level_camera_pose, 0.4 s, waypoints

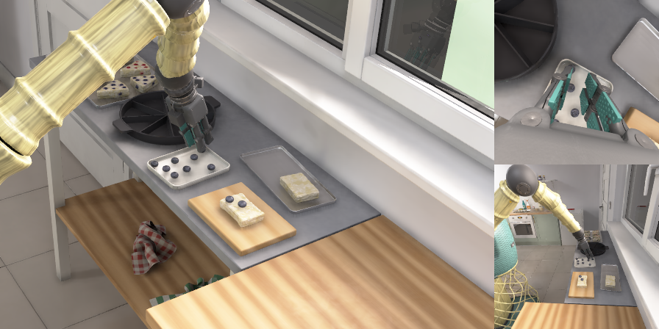R -66 1041 1742, 24 93 29, 76 0 -64, 26. Base. Camera 1105, 3 54 84, 100 -5 0
R484760685524593529576500436026 B500500500

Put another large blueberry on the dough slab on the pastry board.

R483762686524593529577500436026 B501500500
